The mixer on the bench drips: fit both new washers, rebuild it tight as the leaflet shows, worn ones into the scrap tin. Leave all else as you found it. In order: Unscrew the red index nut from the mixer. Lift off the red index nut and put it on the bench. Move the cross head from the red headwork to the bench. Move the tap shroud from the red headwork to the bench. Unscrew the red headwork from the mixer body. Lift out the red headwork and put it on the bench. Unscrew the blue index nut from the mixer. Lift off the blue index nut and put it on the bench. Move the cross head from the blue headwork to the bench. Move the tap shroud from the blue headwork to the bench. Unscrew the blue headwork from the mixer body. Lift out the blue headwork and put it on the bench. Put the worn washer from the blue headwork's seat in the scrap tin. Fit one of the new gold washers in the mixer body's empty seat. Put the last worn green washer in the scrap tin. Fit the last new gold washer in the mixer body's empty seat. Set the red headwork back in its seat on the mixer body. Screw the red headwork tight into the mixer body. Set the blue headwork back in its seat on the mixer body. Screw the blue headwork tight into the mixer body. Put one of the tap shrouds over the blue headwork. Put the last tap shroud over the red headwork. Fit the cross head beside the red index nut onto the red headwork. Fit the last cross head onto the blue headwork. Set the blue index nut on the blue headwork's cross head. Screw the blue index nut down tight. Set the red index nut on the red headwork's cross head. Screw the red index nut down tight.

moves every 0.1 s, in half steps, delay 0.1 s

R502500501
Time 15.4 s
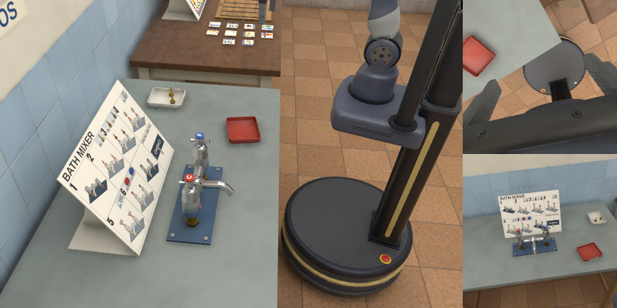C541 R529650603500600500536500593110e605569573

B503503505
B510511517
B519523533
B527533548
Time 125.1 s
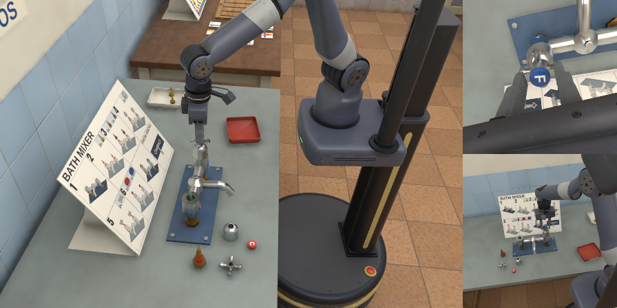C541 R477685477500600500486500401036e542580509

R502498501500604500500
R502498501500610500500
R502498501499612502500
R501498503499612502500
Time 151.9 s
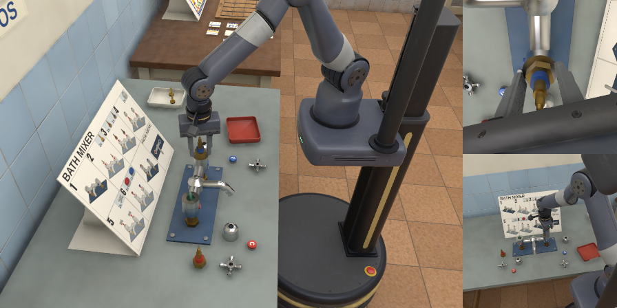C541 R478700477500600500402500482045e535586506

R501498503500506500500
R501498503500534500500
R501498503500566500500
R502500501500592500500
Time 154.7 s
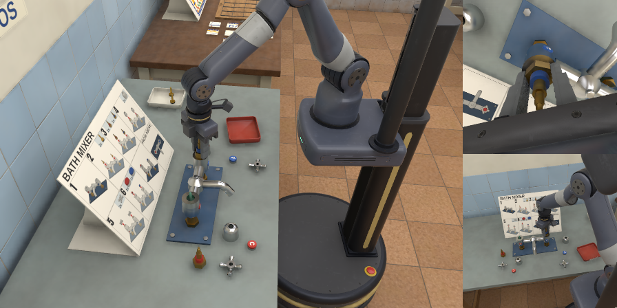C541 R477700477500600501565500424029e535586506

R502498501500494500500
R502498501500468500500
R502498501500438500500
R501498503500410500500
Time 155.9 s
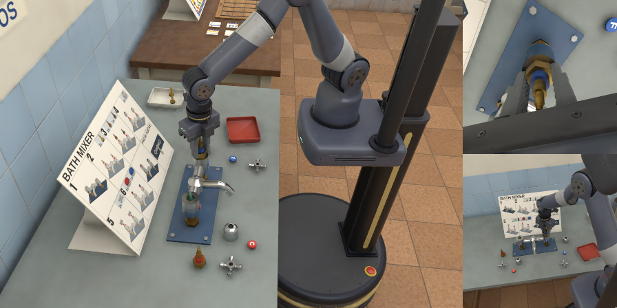C541 R478700477500600500557500582029e535586506

R502498501502382501500
R502498501502384501500
R502498501500380500500
R501498503502380501500
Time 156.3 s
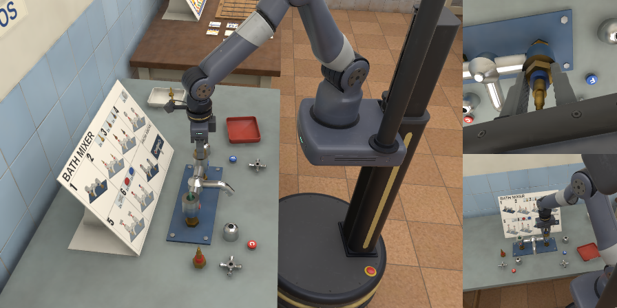C541 R478700478500600500473500596029e535586506

R501498503502382501500
R502498501502384501500
R502498501502380501500
R502498501502380501500
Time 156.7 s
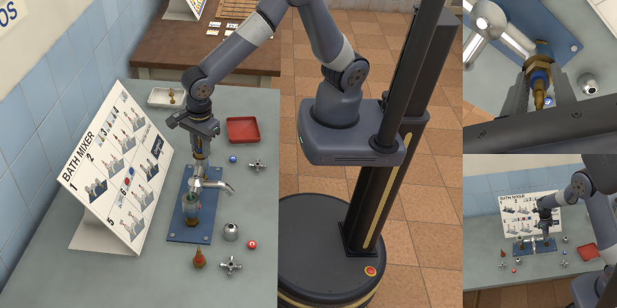C541 R478700478501600500414501551029e535586506

R502498501499384502500
R502498501499382502500
R502498501499382502500
R502498501499382502500
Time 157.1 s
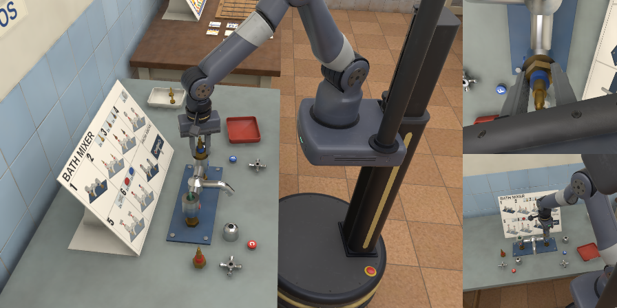C541 R477700478501600500410501456029e535586506

R502498501499382502500
R502498501499384502500
R502498501499386502500
R502498501499398502500
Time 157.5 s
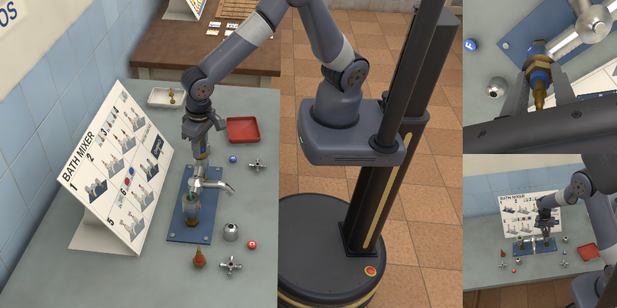C541 R477700478501600500477500403029e535586506

R502498501499420502500
R502498501499454502500
hold
hold
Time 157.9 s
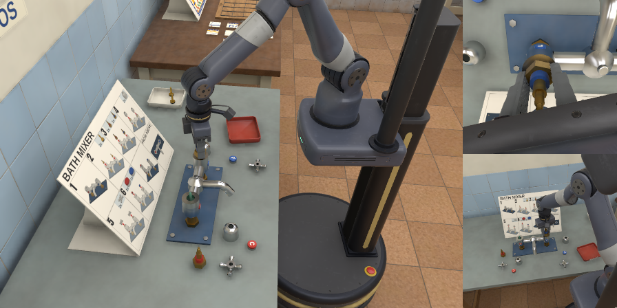C541 R477700477500600500525500403029e535586506

hold
R502498501500500500516
hold
hold
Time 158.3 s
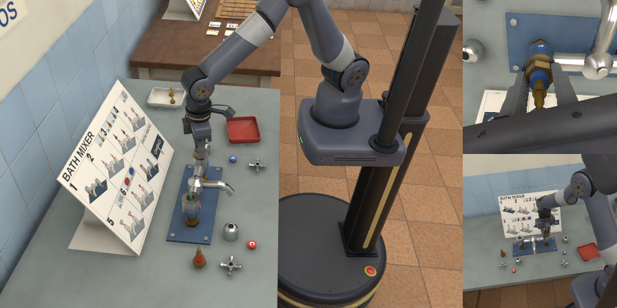C541 R477700477501600501525500403040e535586506

hold
R501498503499520502500
R501498503499554502500
R503498504500584500500
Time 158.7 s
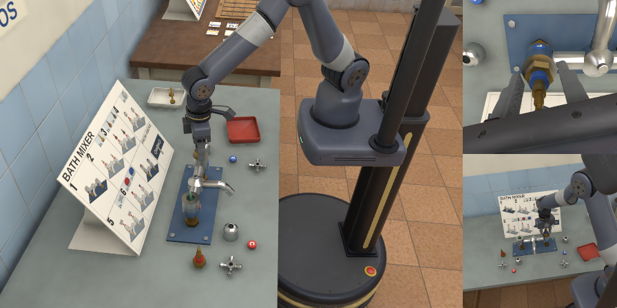C541 R477700477500600500514500401045e535586506

R503500504498602499500
R502500501500612500500
R502498501500618500500
R502498501500616500500
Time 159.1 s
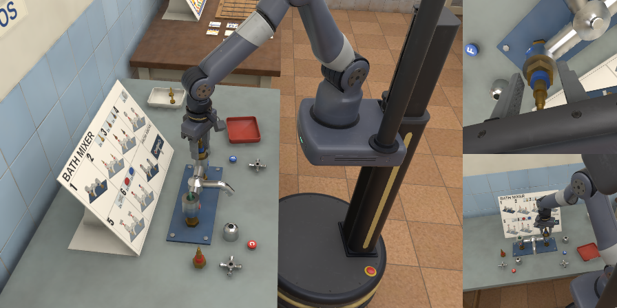C541 R478700477500600500432500426045e535586506

R501498503500616500500
R501498503500616500500
R501498503499618502500
R502498501499618502500
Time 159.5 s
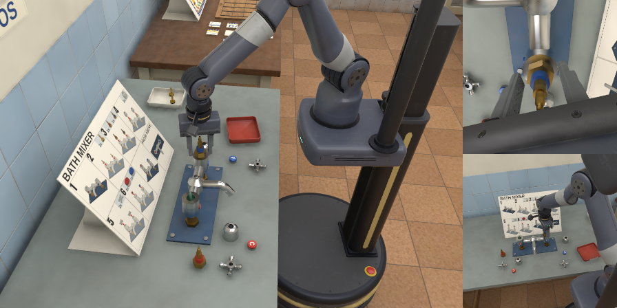C541 R477700478500600500400500494045e535586506

R502500501498616499500
R502500501498618499500
R501498503500618500500
R501498503500618500500
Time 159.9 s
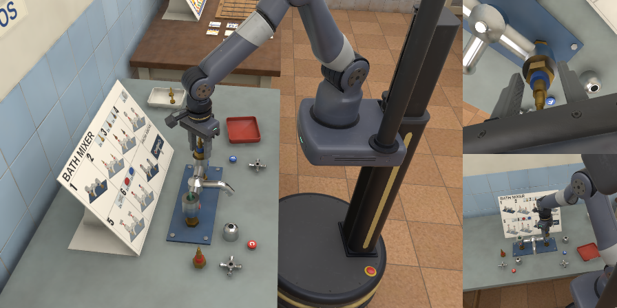C541 R477700477500600500440500580045e535586506

R502498501500616500500
R502498501500618500500
R502498501499618502500
R501500503497616501500
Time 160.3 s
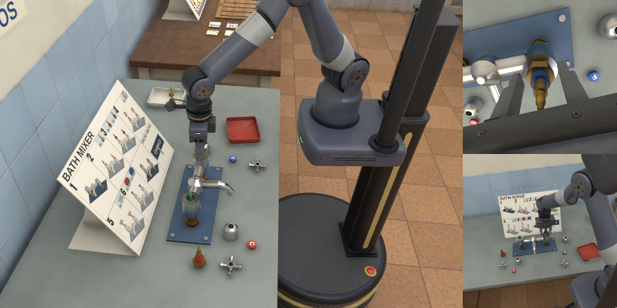C541 R477700477500600500522500597045e535586506

R501498503498616499500
R501498503500616500500
R502498501500618500500
R502498501500614500500
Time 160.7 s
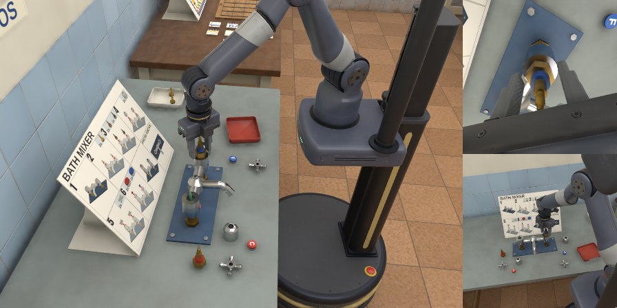C541 R477700477500600500589500546045e535586506

R501498503499608502500
R501500503499590502500
R504500502500568500500
R502498501500542500460
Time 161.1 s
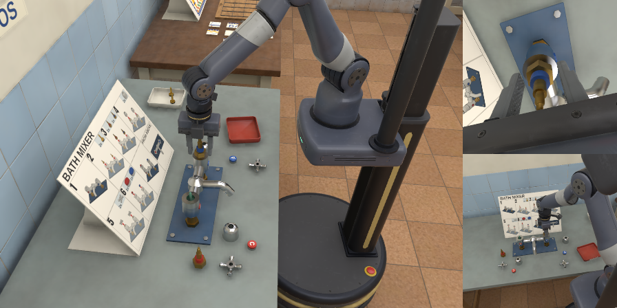C541 R478700478500600500598500480045e535586506

R502498501500518500460
R501498503500504500460
R501500503500500500466
hold
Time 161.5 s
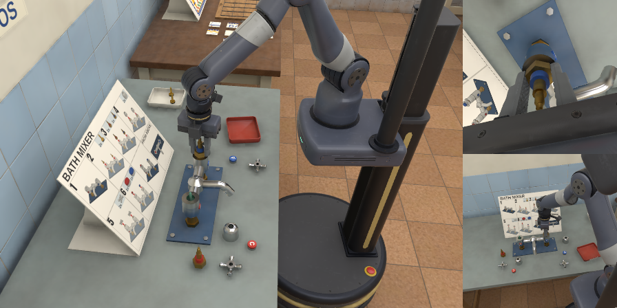C541 R477700477500600501596500472029e535586506

hold
R502498501500482500500
R502498501500452500500
R501498503500424500500
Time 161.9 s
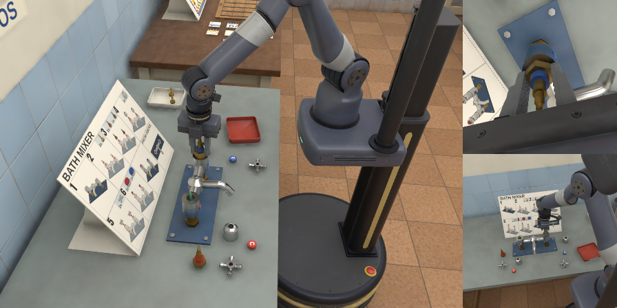C541 R477700477500600500599500489029e535586506

R501498503500404500500
R501498503500392500500
R501498503500388500500
R502498501500386500500
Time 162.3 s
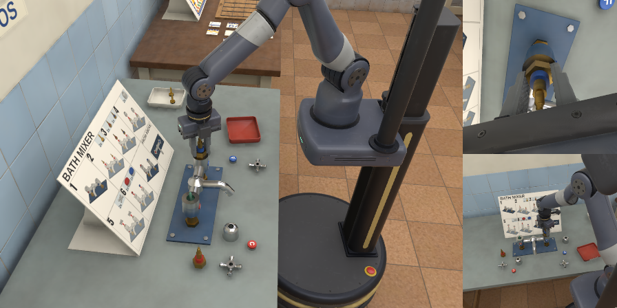C541 R477700477500600500579500561029e535585506

R502498501500384500500
R502498501500384500500
R501498503500388500500
R501498503500386500500
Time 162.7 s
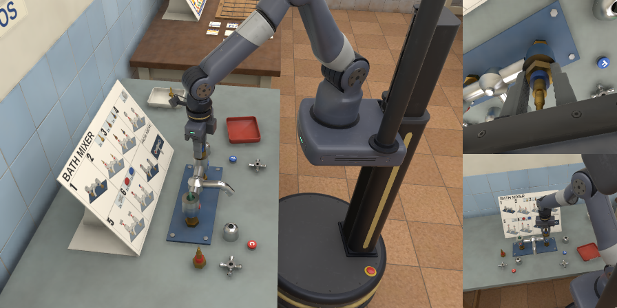C541 R477700477500600500517500599029e535585506

R501498503500384500500
R502498501502386501500
R502498501502384501500
R502498501502384501500
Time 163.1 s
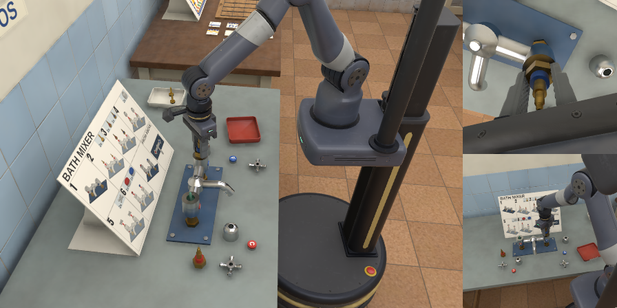C541 R477700478500600500429500570029e535585506

R502498501502386501500
R502498501502386501500
R502498501502386501500
R502498501502386501500
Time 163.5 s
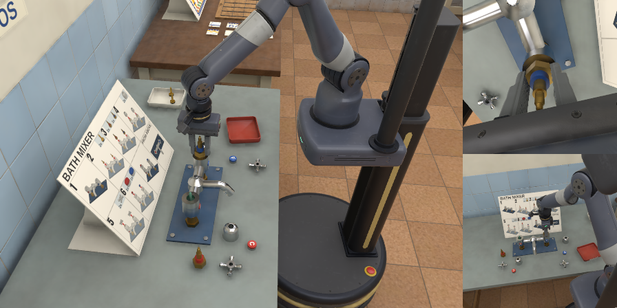C541 R477700478501600500400501492029e535586506

R502498501501386503500
R502498501499386502500
R502498501499384502500
R502498501499386502500
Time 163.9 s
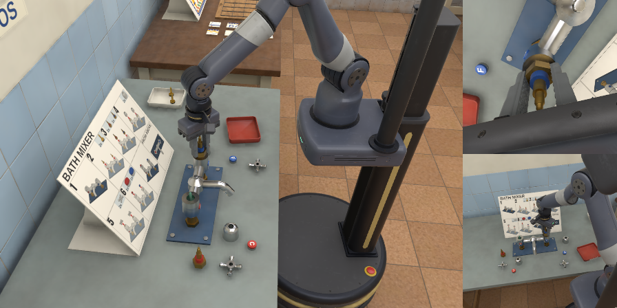C541 R477700478501600500441500420029e535586506

R502498501499388502500
R502498501499396502500
R502498501499410502500
R502498501499440502500
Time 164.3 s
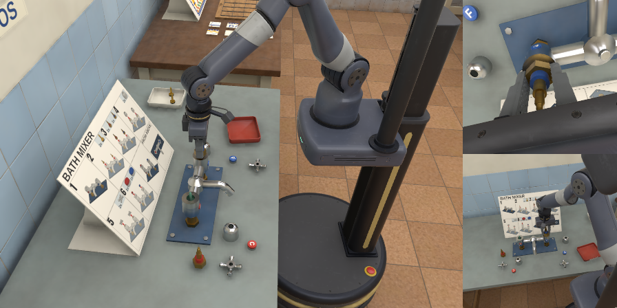C541 R477700477500600500512500401029e535586506

R502498501499472502500
hold
hold
R502498501499500502516
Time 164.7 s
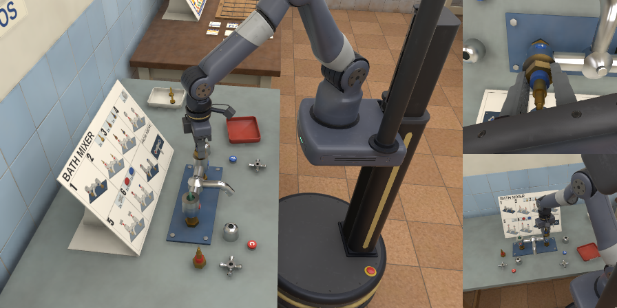C541 R477700477500600500525500403029e535586506

hold
hold
hold
R501500503500506500500
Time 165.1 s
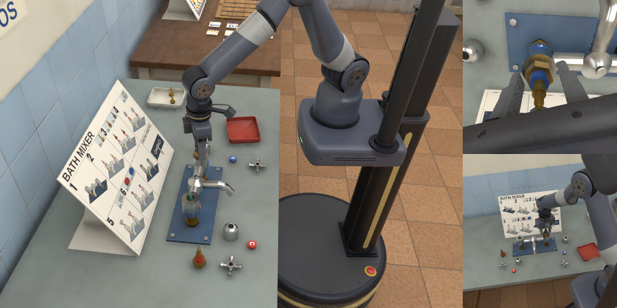C541 R477699477500600500525500403045e535585506

R501500503500536500500
R501498503500570500500
R501498503500594500500
R501498503500608500500
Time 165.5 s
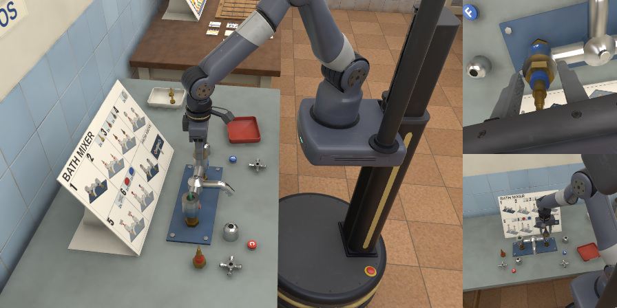C541 R477700477500600500480500402045e535585506

R502498501500616500500
R502498501499616502500
R502500501499616502500
R503500504498618499500
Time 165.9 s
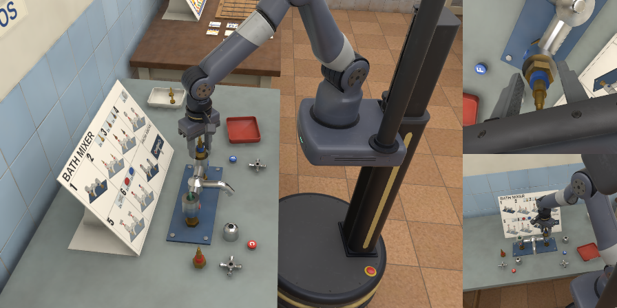C541 R477700477500600500412500452045e535585506

R503498504498616499500
R501498503500616500500
R502498501500616500500
R502500501500618500500
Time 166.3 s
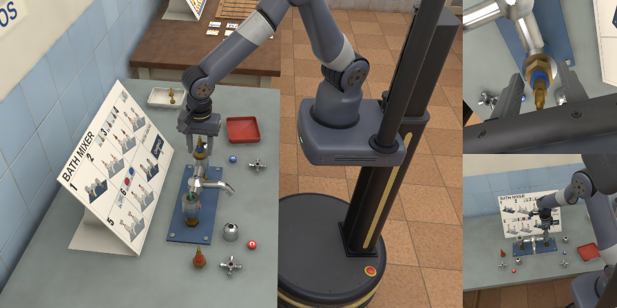C541 R477700478500600500403500526045e535585506

R502498501500618500500
R502498501498616499500
R501498503497616501500
R501498503500616500500
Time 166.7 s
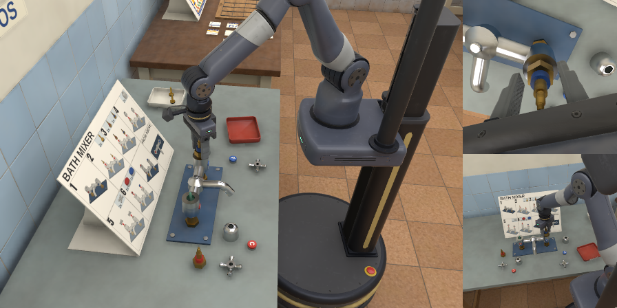C541 R478700477500600500458500591045e535585506

R502498501500616500500
R502500501500616500500
R501498503500616500500
R501498503500618500500
